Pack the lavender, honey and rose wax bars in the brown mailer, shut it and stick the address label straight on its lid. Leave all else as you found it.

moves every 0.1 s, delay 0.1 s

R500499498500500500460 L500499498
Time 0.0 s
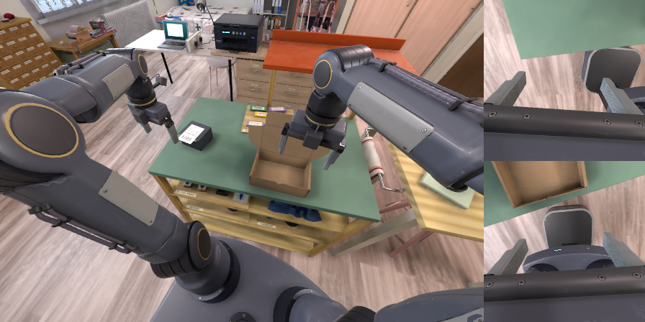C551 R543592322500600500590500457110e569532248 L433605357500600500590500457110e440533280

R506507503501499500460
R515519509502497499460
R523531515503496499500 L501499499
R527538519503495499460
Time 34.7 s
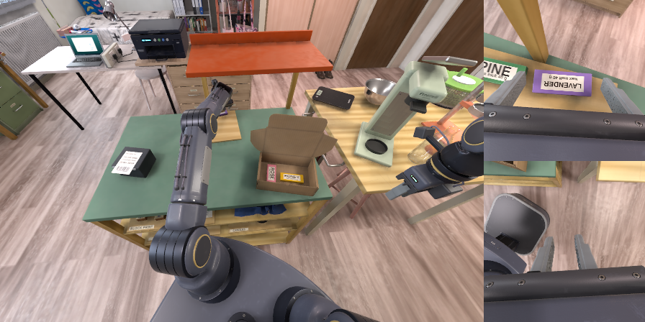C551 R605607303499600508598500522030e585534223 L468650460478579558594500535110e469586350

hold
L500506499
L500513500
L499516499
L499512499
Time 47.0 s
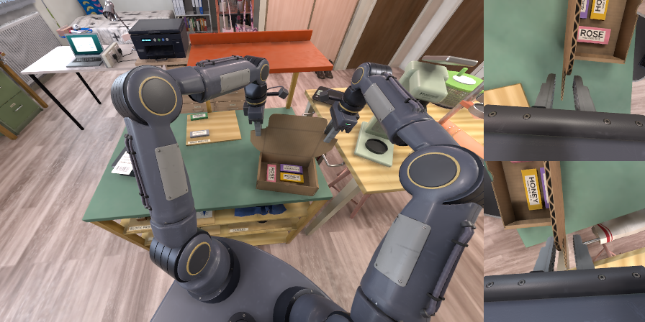C551 R580615366486599502515500599025e585560286 L518615374514599498486500401025e460543316

hold
hold
hold
hold
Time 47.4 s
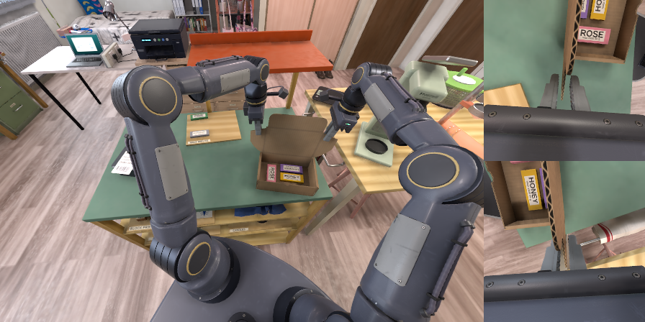C551 R580615366486599502516500599003e585560286 L518615375514599498486500401003e460543316

hold
hold
R500499498500505500500 L500499497500495500500
R499499497500511500500 L500499496500488500500
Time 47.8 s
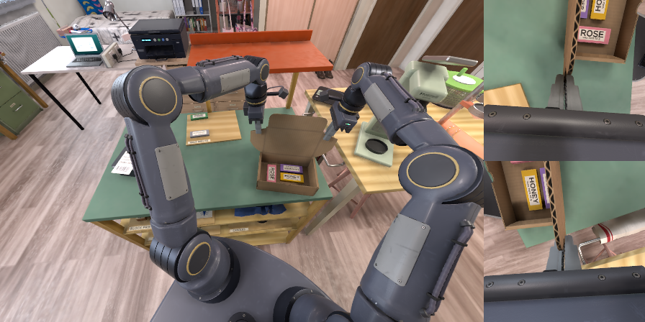C551 R580615366486599502518500598002e585560286 L518615374514599499489500401002e460543316

R499499496500515500500 L500499495500484500500
R499499496500517500500 L500499496500482500500
R498499496500519500500 L500499496500481500500
R498499495500519500500 L500499496500481500500
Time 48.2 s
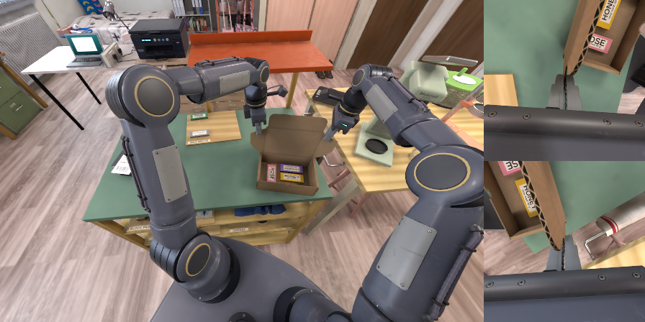C551 R580615365487599505538500593002e585557284 L518615373514599501511500401002e460541314

R497499495500519500500 L500499496500481500500
R497499496500519500500 L501499496500481500500
R497499496500518500500 L501499496500482500500
R497499496500519500500 L502499496500481500500
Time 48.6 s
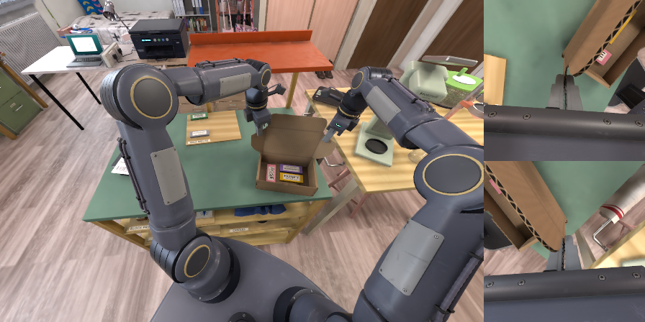C551 R579615364489599508562500579002e584554280 L518615372513599505537500407002e460540311

R497499496500519500500 L502499496500481500500
R496499497500519500500 L502499496500481500500
R496499497500518500500 L502499496500481500500
R496499497501518500500 L502499496500481500500
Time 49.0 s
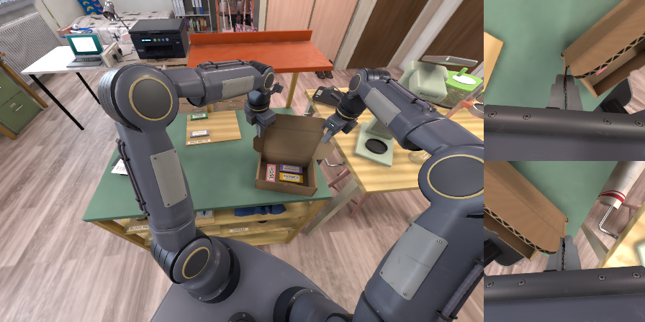C551 R578615362492599511583500556002e581550277 L519615370510599509564500423002e461538309

R496499497500518500500 L502499496500482500500
R495499498500519500500 L502499496500482500500
R496500498500519500500 L503499497500481500500
R496499497500518500500 L503499497500481500500
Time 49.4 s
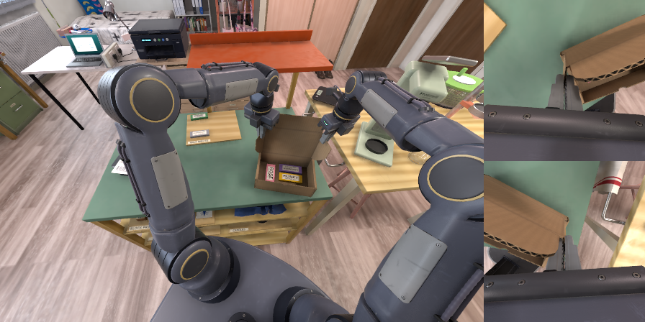C551 R577615362496599513594500534002e579548276 L520615369508599511580500441002e463537307

R496499497501518500500 L503499497501482500500
R495500497501518500500 L503499496501482499500
R495500496503518500500 L503500495502482499500
R495500494504518500500 L503500494504482499500
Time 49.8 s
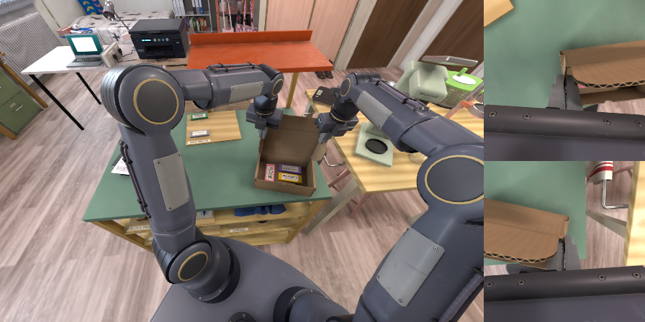C551 R575616361499599515600499508002e576546275 L521615368505599514593500464002e465537306

R495501492507517501500 L503501491507483498500
R494503490510515500500 L502502488509485497500
R495504487512512500500 L501503486512488497500
R495506485515509499500 L500504485515491496500
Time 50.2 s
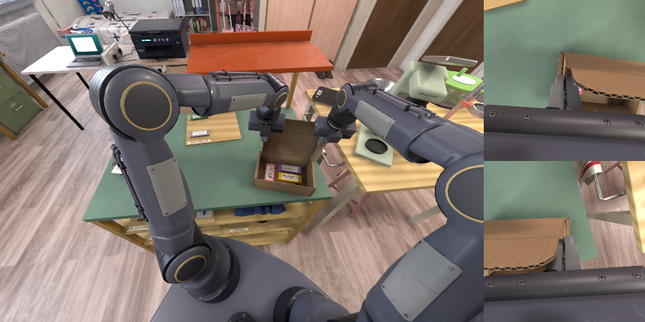C551 R574616358505596527599500484002e573541268 L522617365503596527599500488002e464535302

R496508484517505499500 L499506484517495496500
R497510483518502498500 L498508483518498497500
R498512484517499497500 L498508484517501498500
R499513485517497496500 L497510484517502499500
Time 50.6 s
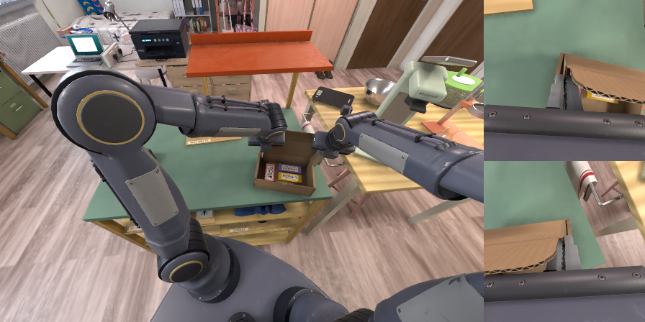C551 R572619351510584553598503478002e572534251 L521620358506584553600497493002e459532292

R499515486516496496500 L497511485517503500500
R499516487515496495500 L497512486516504500500
R498517488512496495500 L498512489514504501500
R498515491509496496500 L498509492512503501514
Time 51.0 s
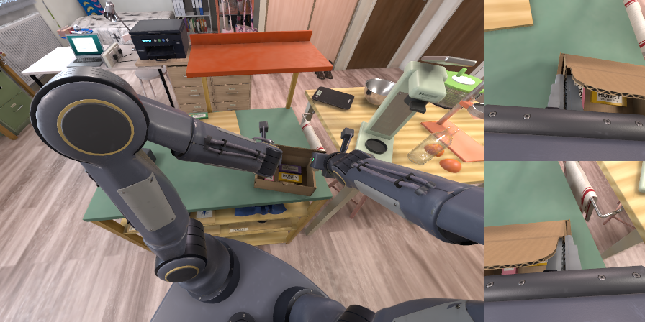C551 R572624346511568573599501484002e557531247 L520625353509569572599500487002e462531290

R500510495505498497500 L500505495507502500500
hold
hold
L500499499
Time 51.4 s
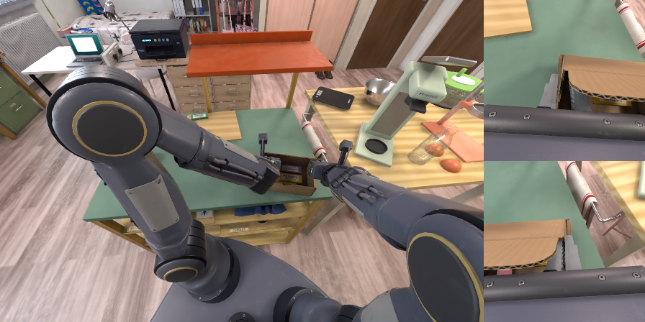C551 R572625344511563577599499486002e546532248 L520626351511564576599500485016e464531290

L499492494
L497484487
L491481484
L483482486
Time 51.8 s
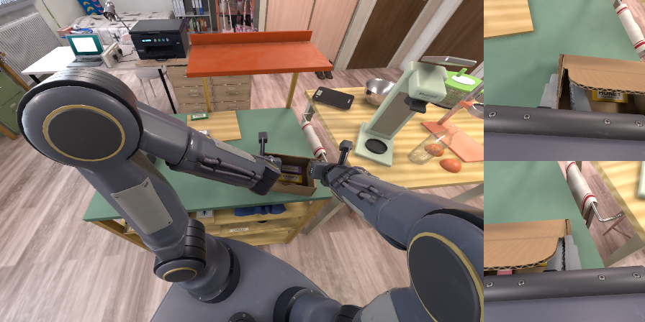C551 R572626344511563577599499486002e546532249 L519622348511564576599500485016e459531288

L472483494496504502500
L464483504491510504500
L470483516489513505500
L485481525489513506540
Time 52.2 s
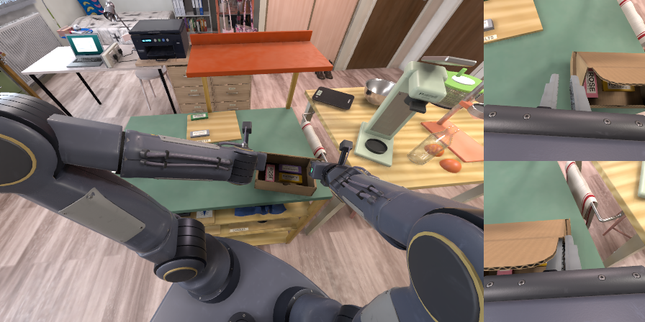C551 R572626344511563577599499486002e546532249 L506614348517572567597502474016e433537281

L501480529489514506540
L514481528489514506540
L526486523490515506540
L535493516490515506540
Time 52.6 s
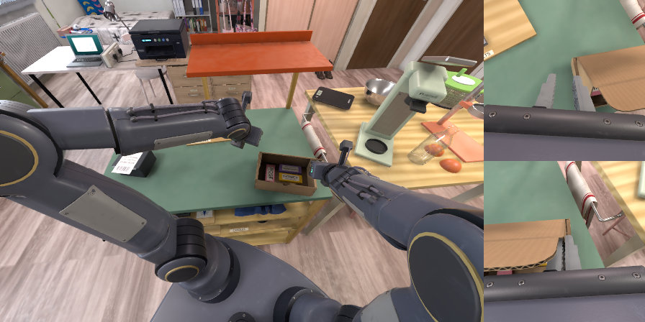C551 R572626344511563576599499486002e546532248 L509607358521582553590504457031e435536282

L537502509489514505540
L534510505489514505540
L529516501489514505540
L524520498490514505535
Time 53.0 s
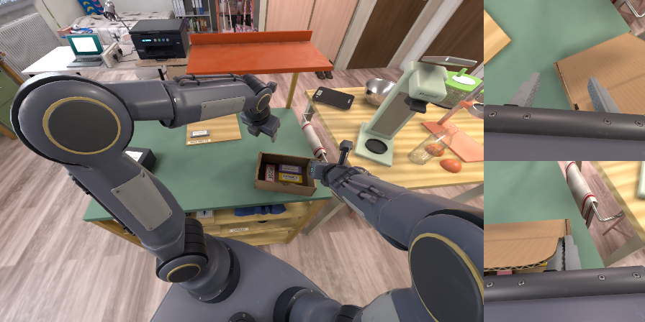C551 R572626344511564576599500486002e546532248 L524610362523592531577502437084e458532292

L520520503490514505500
L517518510489514505500
L512515507489514505500
R501503500499499500514 L506512498490513504500
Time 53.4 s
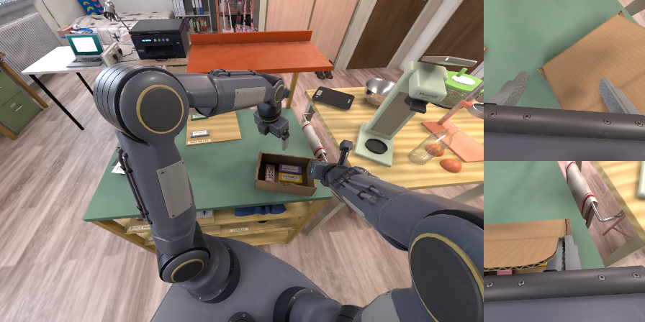C551 R571626344511564576599500486002e546532248 L532618365520597511563496422104e471535303

L502507495493508503500
hold
R500502501
R500499499 L500499498500501500500
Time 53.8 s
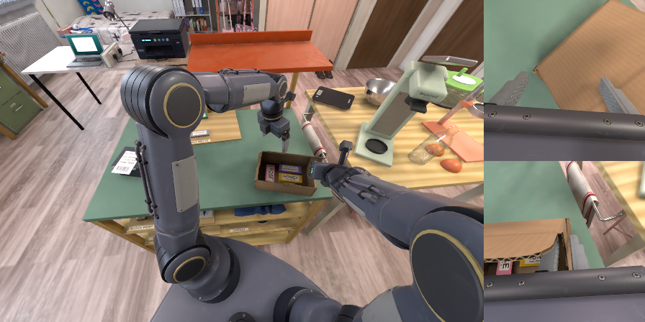C551 R572626344510564576599500487016e546532248 L532619364519598504557492418104e473537305

R499492492 L502501498497505502500
R499484485 L504504499492510504500
R506481481 L505505500490513505500
R516480480 L505505500490515505500
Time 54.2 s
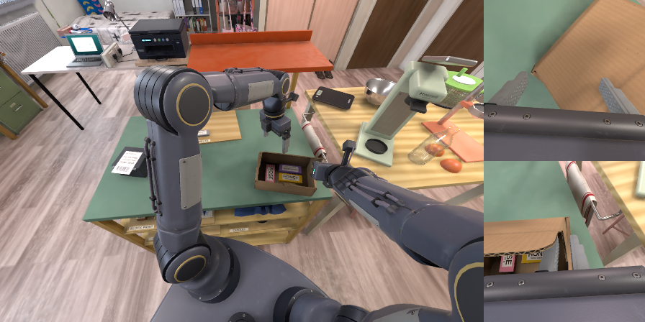C551 R571622340510564576599500487016e550531243 L533620364515599495550488414104e476538308

R528482479 L506503501494517504500
R533486480499501500540 L507502501499518501500
R525490480495501501540 L506504498502517499500
R512492479491501501540 L505508495502515498500
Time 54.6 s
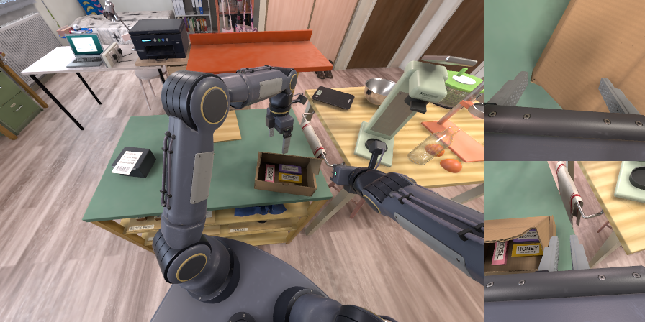C551 R584615331510566574599500486016e575531224 L537622364509599485525483405104e482544316

R504493478488501502540 L504511493502514498500
R496494483484500502540 L505517492503516498500
R490496489482500503536 L506522490504518498500
R477500492481500503500 L506524490504519498500
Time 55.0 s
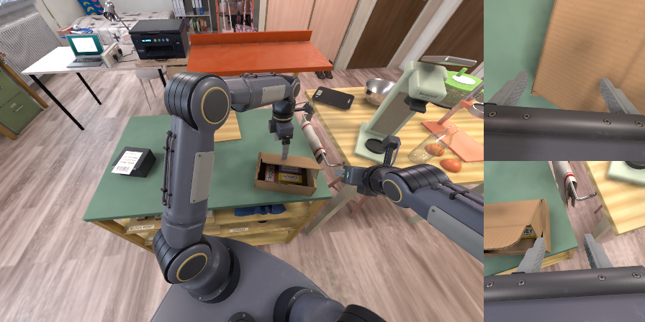C551 R583613324509581558599500486056e580533219 L539628361508599486502486401105e482544317

R465504492481500503500 L507523490503519498500
R455509493481499502500 L507520491503519498500
R449513494482500502500 L507517492504520497500
R446516495483500503500 L507512493504520497500e505501501
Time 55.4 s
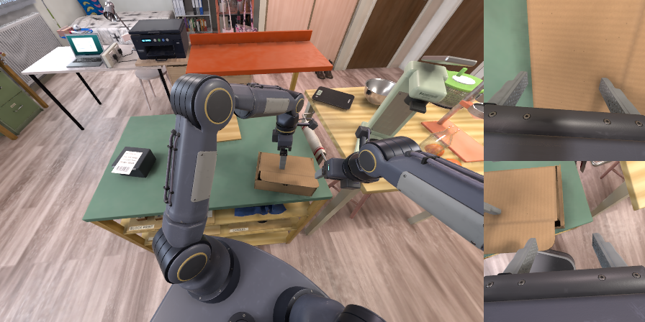C551 R569616322506593537599500486080e574531227 L542636357507599487478489403105e484546318

R446517497486500503500 L507506495504519498500
R448518499490500502500 L508502495503519498500
R450519501493500501500 L508500496503518497500
R469512501 L505500498502511498500
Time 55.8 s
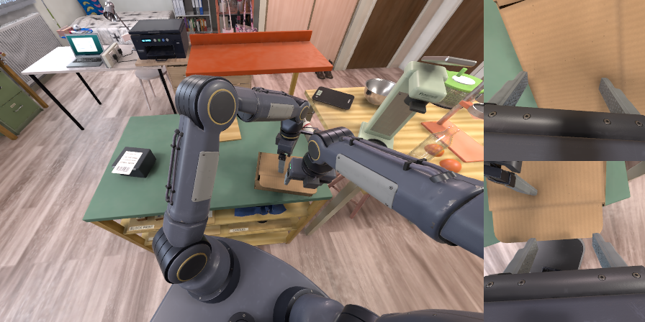C551 R544625321503598517599500486080e559530243 L546638355507599488448494415105e485547319

R489504500
L500500499501501500500
hold
L500499499501500499500
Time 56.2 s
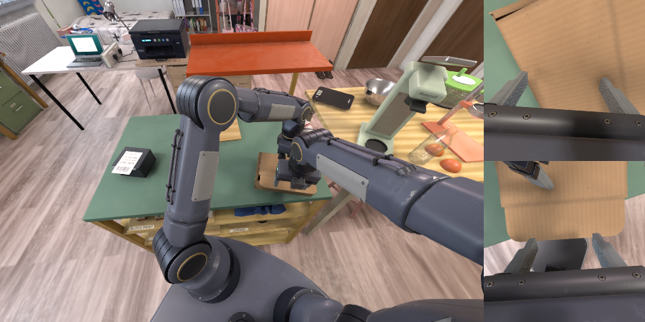C551 R541626321502599517599500486080e557531245 L547638355507599489445494417105e485547319

hold
R497510499 L502500498501504500500
R492528498500501500500e484504513 L505500496500512500500
R491534497e481505517 L500498501499517500500
